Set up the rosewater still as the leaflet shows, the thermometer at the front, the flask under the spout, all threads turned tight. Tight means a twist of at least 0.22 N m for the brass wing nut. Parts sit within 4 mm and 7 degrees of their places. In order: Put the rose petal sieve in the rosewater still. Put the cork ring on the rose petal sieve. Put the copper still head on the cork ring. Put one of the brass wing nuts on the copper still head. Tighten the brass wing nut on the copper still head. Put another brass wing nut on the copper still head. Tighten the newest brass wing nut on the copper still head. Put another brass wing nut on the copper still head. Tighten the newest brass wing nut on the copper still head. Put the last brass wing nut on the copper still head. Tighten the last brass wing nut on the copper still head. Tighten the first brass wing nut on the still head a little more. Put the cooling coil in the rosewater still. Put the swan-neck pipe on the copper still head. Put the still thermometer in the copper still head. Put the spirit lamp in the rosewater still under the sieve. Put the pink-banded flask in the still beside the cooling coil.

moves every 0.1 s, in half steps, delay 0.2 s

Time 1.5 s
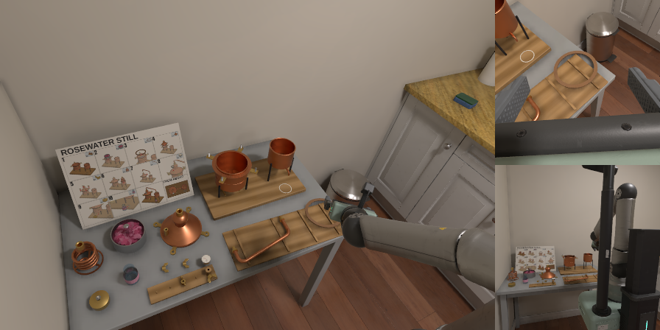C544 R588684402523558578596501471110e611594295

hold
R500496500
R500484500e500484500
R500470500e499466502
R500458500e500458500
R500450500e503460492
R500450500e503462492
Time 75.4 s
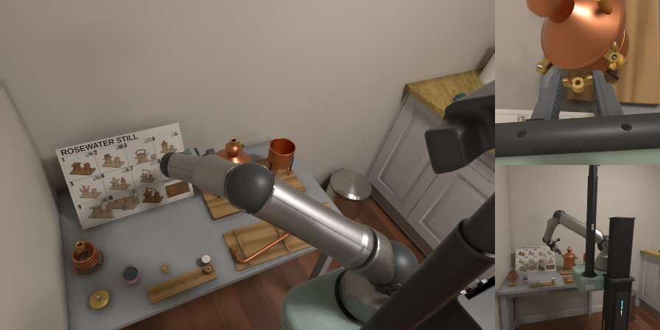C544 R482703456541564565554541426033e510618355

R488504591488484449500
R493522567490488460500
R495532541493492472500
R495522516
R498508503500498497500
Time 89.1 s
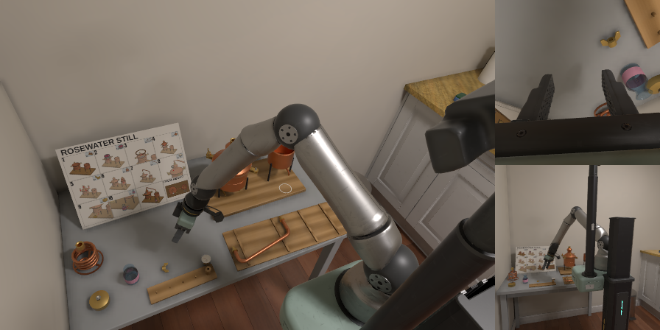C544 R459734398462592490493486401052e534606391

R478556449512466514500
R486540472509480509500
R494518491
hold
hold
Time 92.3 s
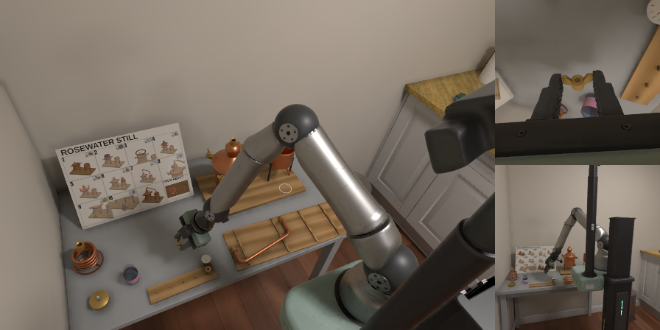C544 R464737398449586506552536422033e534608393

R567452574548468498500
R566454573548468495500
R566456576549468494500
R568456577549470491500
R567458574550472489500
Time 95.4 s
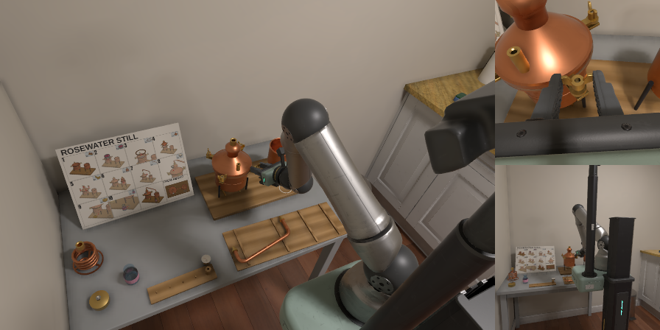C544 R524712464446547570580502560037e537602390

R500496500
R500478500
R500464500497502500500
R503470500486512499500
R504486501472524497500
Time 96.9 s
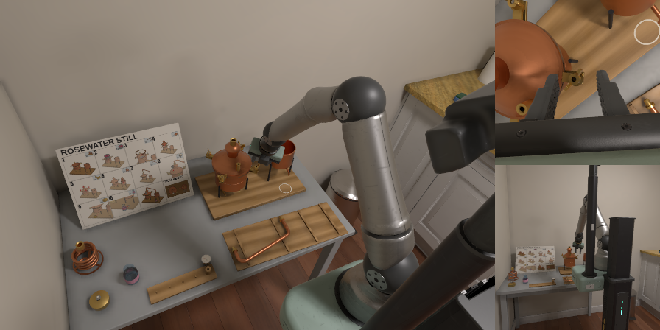C544 R527705463493593537596516477041e560585386

R496508502463542503500
R495522506475530504500
R498530506486516502500
R500532503
R522522504
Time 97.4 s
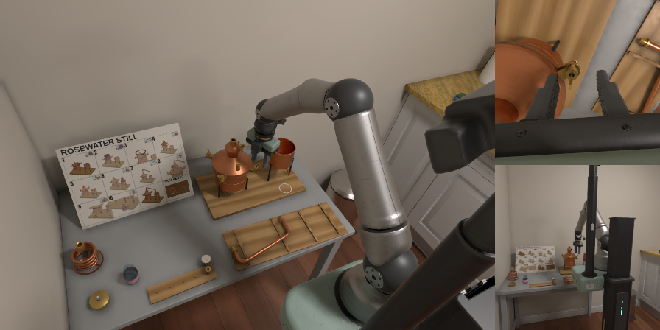C544 R527706463500600502575501434041e560593398

R541508505
R540500490
R527500470
R507500456
R487500453
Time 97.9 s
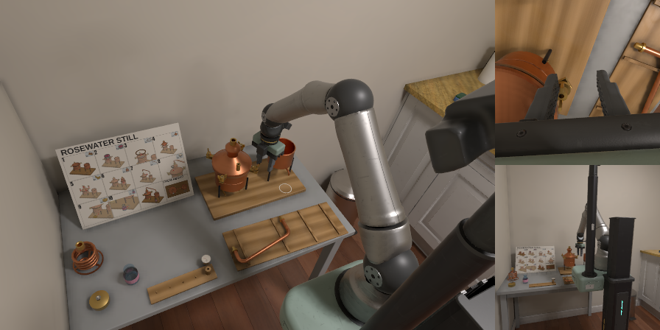C544 R533711463499600500574500433042e562594400

R463500466
R453500483
R459500509
R469500529
R489500542e489520519
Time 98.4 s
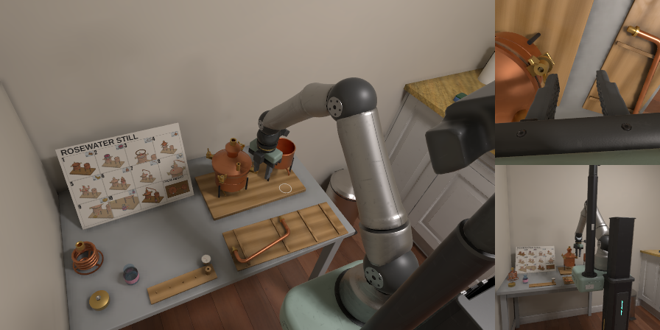C544 R528711454500600500574500433041e560591396

R513500547
R536502536
R546502521
R542500493
R531500471
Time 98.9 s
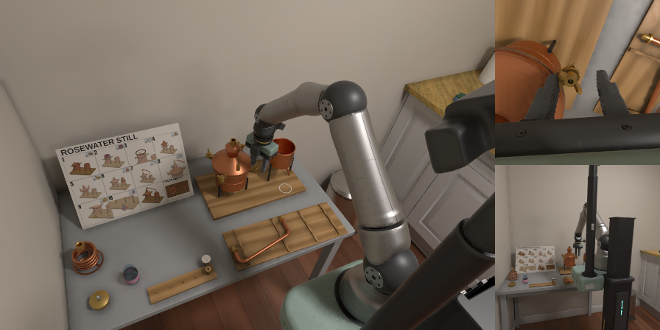C544 R528711464500600500574500433041e559596401

R512500457
R490500453
R467500464
R454500479
R456500505
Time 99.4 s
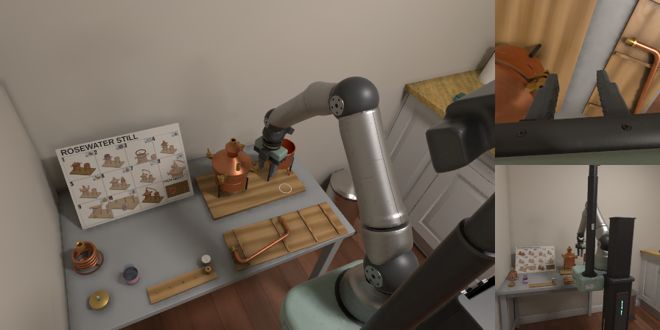C544 R533711457499600500574501433041e562591397

R468500526
R488502541
R510502547
R533500539
R545500523
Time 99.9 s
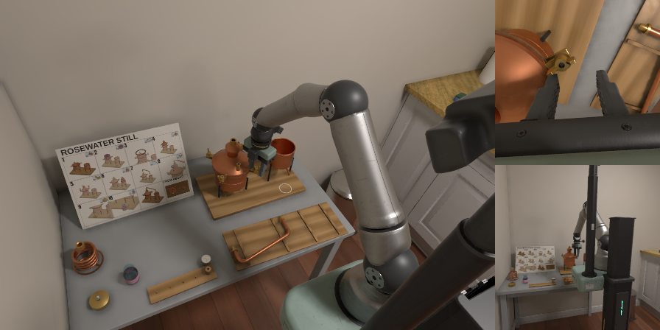C544 R524711459500600500574500433041e558595399

R542500496
R532500474
R513500458
R491500451e488482472
R468500462
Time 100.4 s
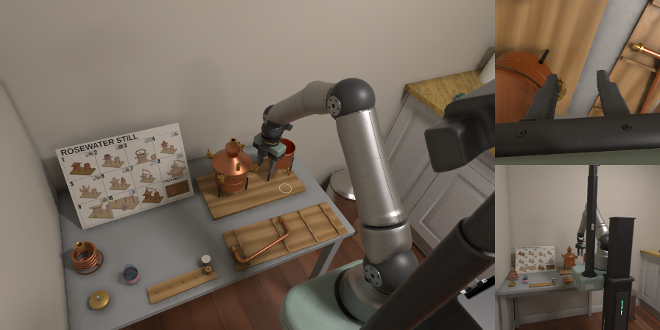C544 R534711461500600500574500433041e563592399

R455500477
R456500503
R465502524
R484502538
R507500545
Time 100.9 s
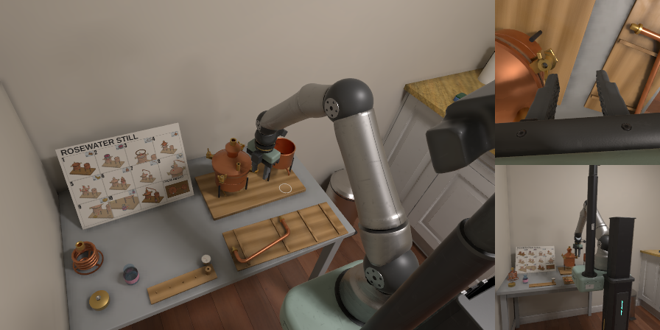C544 R527711455500600500574500433040e558592396

R530500540
R544500527
R544502500
R535500476
R517500460
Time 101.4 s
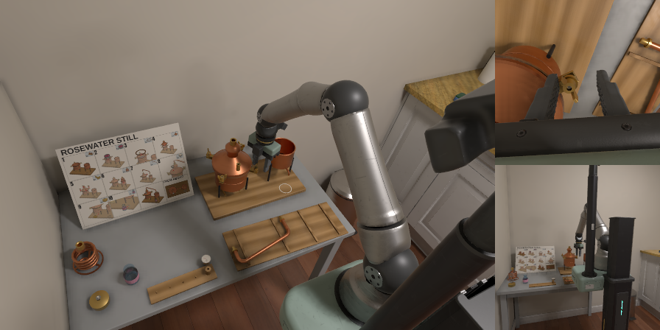C544 R530712464499600500574500433041e560596401

R497500453
R472500460
R457502474
R455502497
R463500520
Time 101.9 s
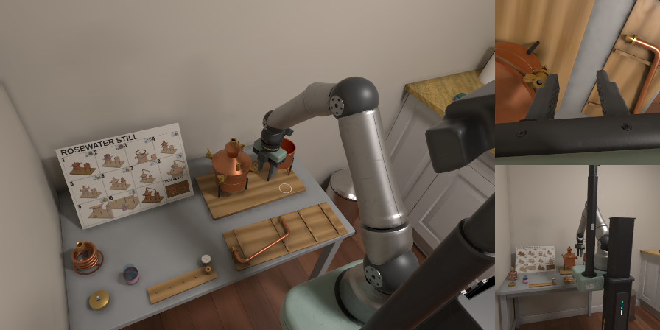C544 R532712456500600500574501433041e562591397

R483500537
R501500546
R528500540e507512518
R538500530
R521502513
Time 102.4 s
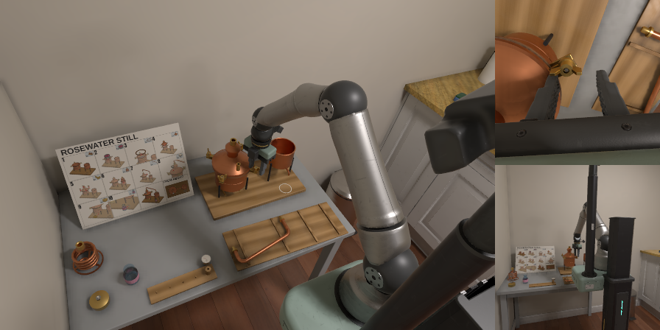C544 R525712461500600500574500433041e558596400

R494502501
R475502494
R469502492
R480502493
R494500498
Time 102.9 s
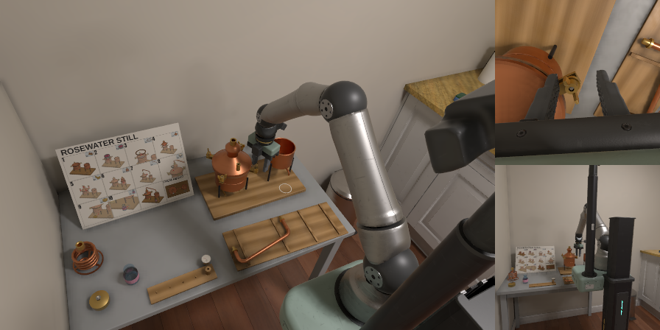C544 R527712464500600500574500433041e559597401

hold
hold
R500500500500500500477
hold
hold
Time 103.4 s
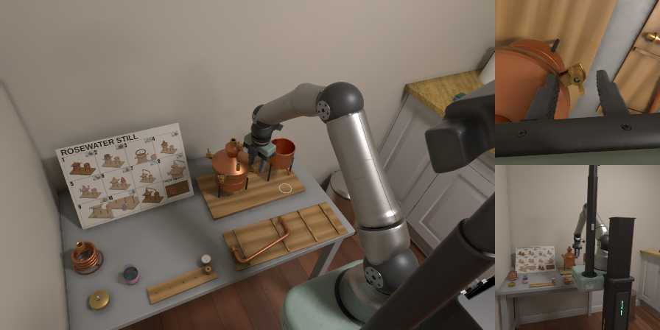C544 R525712464500600500574500433041e557597401

hold
R500500500500508500500
R497498500500542500500
R497498500500578500500
R500498500500596500500
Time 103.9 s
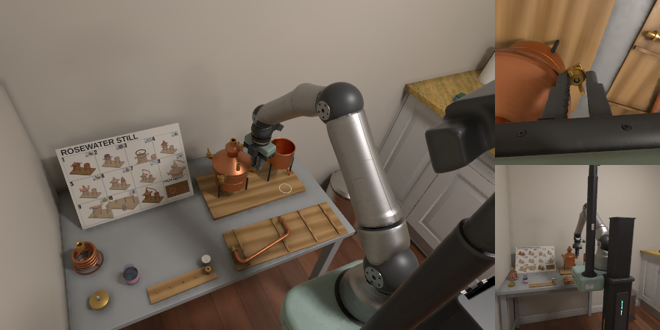C544 R525712464500600500569500428018e557597401

R500498500500598500500
R500498500500598500500e465506480
R500500500500598500500
R500500500500598500500
R500500500500592500500
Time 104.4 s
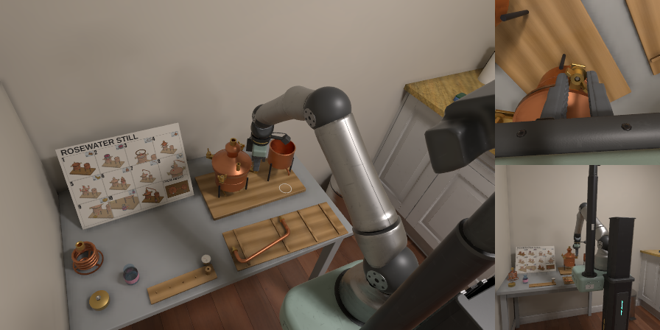C544 R524712464500600500485500401020e550598397

R500500500500558500500
hold
hold
hold
R500500500500504500510
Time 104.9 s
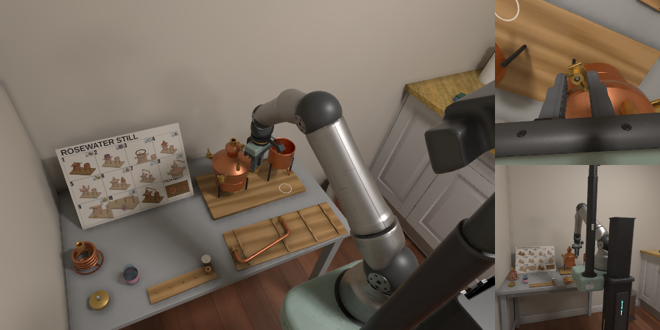C544 R524712464500600500438500422022e544599394

R500500500500504500504
R498488499
R497466498500500500500
R481446491500488500500
R454434479498472499500
R426442466500460497500
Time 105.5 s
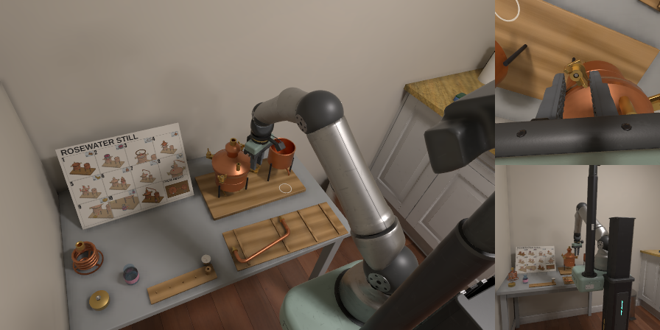C544 R524709463500600500437500422026e545598392

R407464457501454498500e476494468
R401496455500452500500e468508479
R407532457500452500500e465524494
R432554468500462500500e466532505
R463562483499478502500e475530511
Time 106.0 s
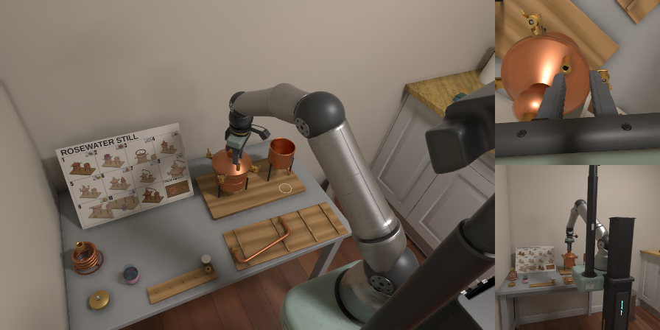C544 R503697454500600500470501405026e541595385

R488554493499492502500
R498538499
R500522500
hold
hold
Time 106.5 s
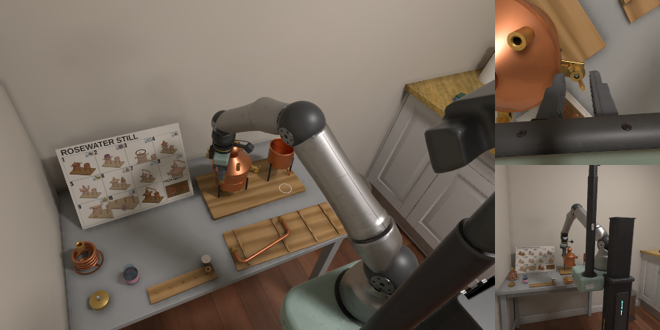C544 R493711449500600500489500401026e535602387

R500500500
hold
R502500501500518500492
R502498501500554500500
R502498501500578500500
R499498502500582500500
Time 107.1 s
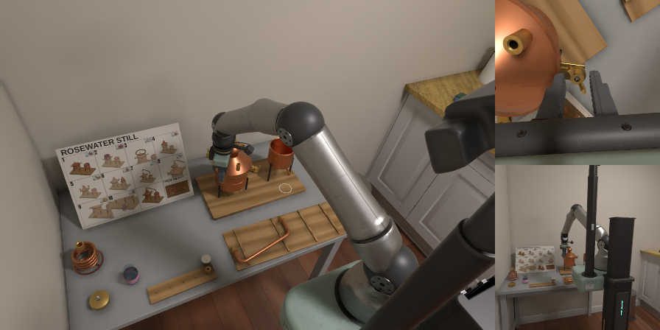C544 R493712450500600500483500401025e534602387

R499500502500584500500
R499500502501584498500
R499500502501584498500e475512477
R499500502502584501500
R499500502502566501500
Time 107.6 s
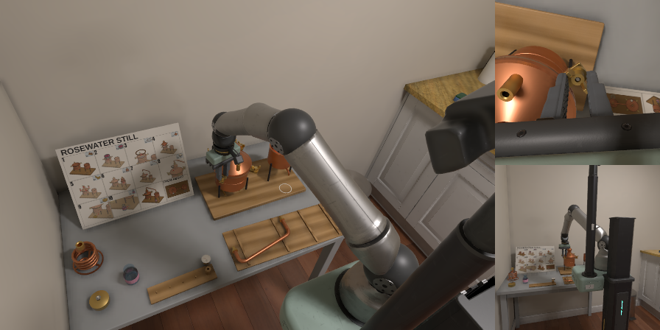C544 R494712449500600500418500442020e529604383

R502500501500532500500
hold
hold
R500500500500502500532
hold
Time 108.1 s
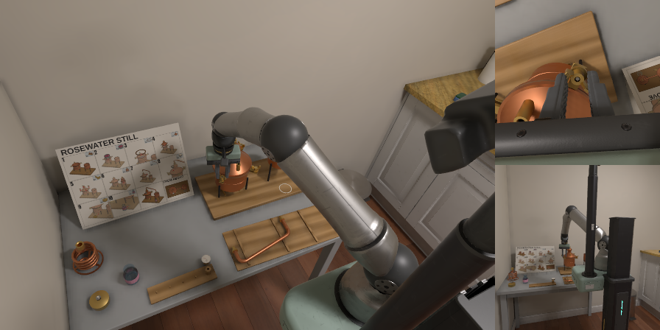C544 R494712449500600500401500483022e526606380

R500500500
hold
R498496499
R495478496499504502500
R483460490499510504500
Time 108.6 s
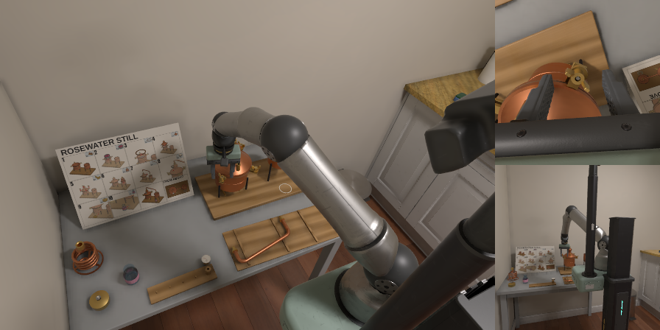C544 R494712450500600500401500484054e526606380

R448462467495526514500
R411476445490542520500
R394490435486546522500e482502470
R389500431485544524500e477510471
R389508431485542521500
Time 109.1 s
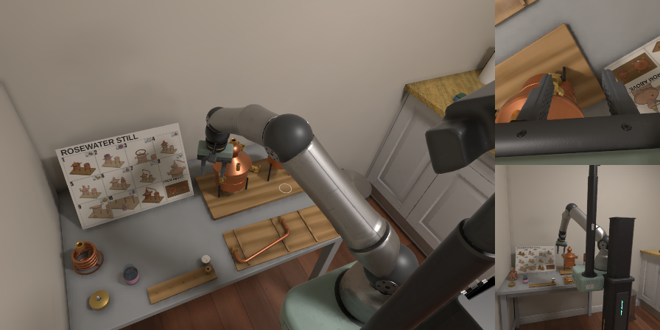C544 R482705443490599497401491504054e527603375

R391512433483542520500
R389514431480540520500
R390516434479538519500
R389518431478538516500
R391520433478538516500e467538481
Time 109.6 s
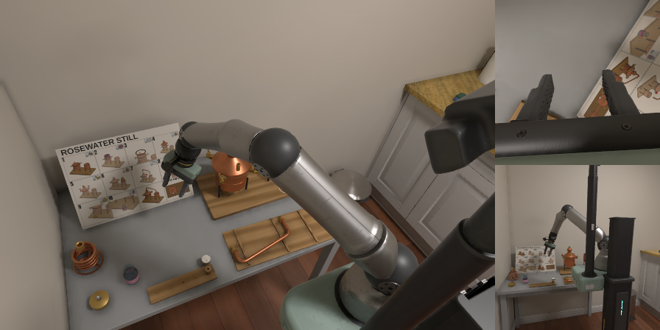C544 R451707423468594490415476546054e520607368

R391522433477536518500e466544482
R391526435475534517500
R393530437473534517500
R393532439471534516500
R395538441469532515500
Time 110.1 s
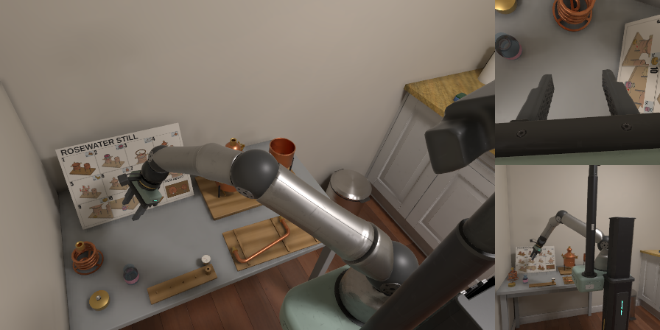C544 R421712405450585484440480578054e511619364

R398544443469530515500
R421544459477522511500
R447540474487514508500
R474524488494508505500
R491508499498502503500
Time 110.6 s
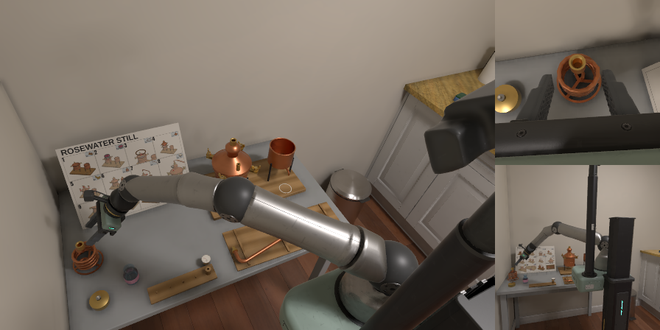C544 R393723389435573479467498594054e503640364

R499500502
hold
R499504502
R490518500502500501500
R482534497
